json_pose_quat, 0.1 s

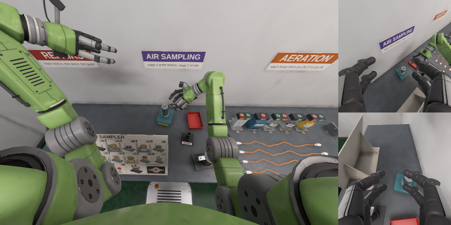R 534 -7 287, -1 73 -68, 100 1 0, 38, tips 18 -27 146, 18 27 147, -18 27 147, -18 -26 147. L 518 250 594, 62 -54 -57, -66 -75 0, 85, tips 18 50 147, 18 -50 147, -18 -50 147, -18 50 147. Base. Camera 107 3 800, 57 2 -82, 3 -100 0
{"right": {"position": [0.534, -0.007, 0.287], "rotation": [0.284, -0.644, -0.652, -0.281], "gripper": 0.038, "thumb": [0.018, -0.027, 0.146], "index": [0.018, 0.027, 0.147], "middle": [-0.018, 0.027, 0.147], "ring": [-0.018, -0.026, 0.147]}, "left": {"position": [0.518, 0.250, 0.594], "rotation": [0.164, 0.830, -0.312, 0.433], "gripper": 0.085, "thumb": [0.018, 0.050, 0.147], "index": [0.018, -0.050, 0.147], "middle": [-0.018, -0.050, 0.147], "ring": [-0.018, 0.050, 0.147]}, "base": [0.000, 0.000, 0.000]}

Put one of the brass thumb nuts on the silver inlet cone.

{"right": {"position": [0.572, -0.031, 0.260], "rotation": [0.248, -0.720, -0.561, -0.324]}, "left": {"position": [0.517, 0.250, 0.595], "rotation": [0.163, 0.830, -0.312, 0.433], "index": [0.018, -0.051, 0.146], "middle": [-0.018, -0.051, 0.147], "ring": [-0.018, 0.051, 0.147]}}
